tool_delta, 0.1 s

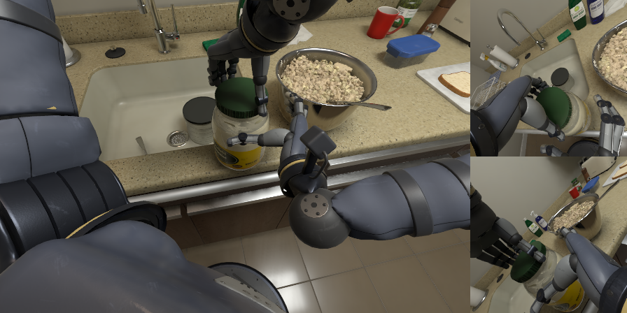R 43 286 297, -69 22 69, 71 0 70, 96, tips 15 -36 106, 21 130 107, 4 130 108, -13 131 105, -30 123 85. L 15 248 323, 0 100 0, 54 0 -84, 96, tips 14 14 122, 21 -100 124, 5 -101 126, -12 -96 122, -27 -89 109. Camera 1346, 0 82 57, 100 0 0

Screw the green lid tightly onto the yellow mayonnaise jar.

R500500499t500500500i499500501m500500500r500500500l500501498 L499501500500500500500t500510494i500484494m500485494r500485497l499481490
